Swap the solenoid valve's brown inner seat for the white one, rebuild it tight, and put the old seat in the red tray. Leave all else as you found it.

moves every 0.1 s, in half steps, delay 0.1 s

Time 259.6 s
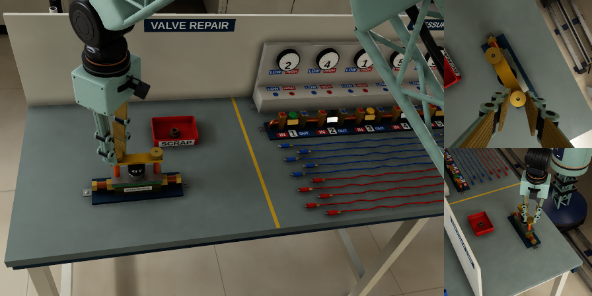C545 R457680420500600500456500410031e534525364

hold
R500500500500466500510
R500500500500432500500
R500500500500416500500
R500500500500416500500
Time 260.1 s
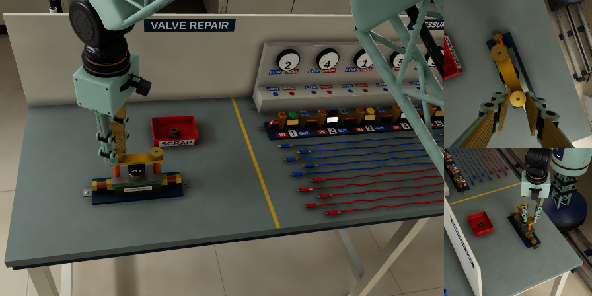C545 R457680420500600500477500403035e534525364

R500500500500416500500
R500500500500416500500
R500500500500416500500
R500500500500418500500
R500500500500416500500
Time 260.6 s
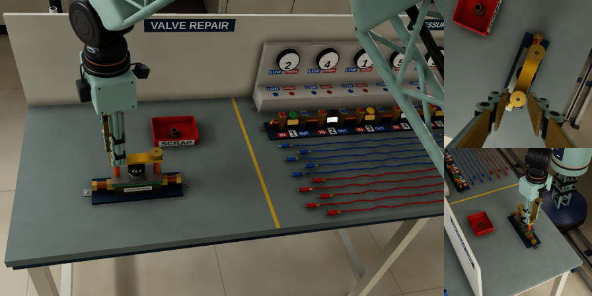C545 R457680420500600500551500414041e534525364

R500500500500416500500
R500500500500416500500
R500500500500418500500
R500500500500418500500
R500500500500416500500
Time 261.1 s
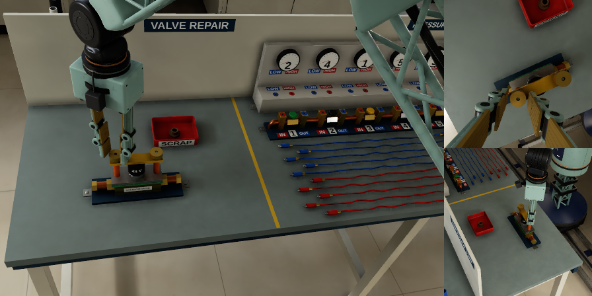C545 R457680420500600500596500473041e534525364

R500500500500416500500
R500500500500416500500
R500500500500416500500
R500500500500418500500
R500500500500418500500
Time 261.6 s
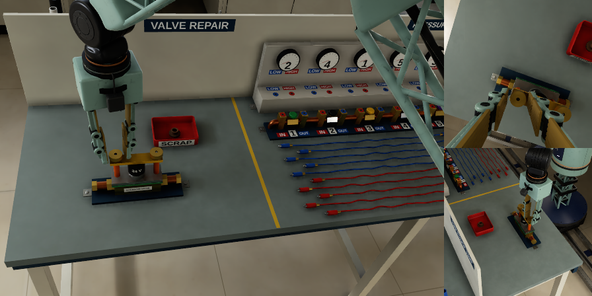C545 R457680420500600500588500548041e534525364

R500500500500418500500
R500500500500416500500
R500500500500416500500
R500500500500416500500
R500500500500416500500
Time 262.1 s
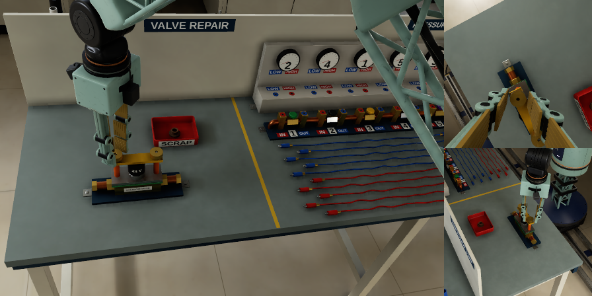C545 R457680420500600500530500595041e534525364

R500500500500418500500
R500500500500418500500
R500500500500416500500
R500500500500416500500
R500500500500416500500
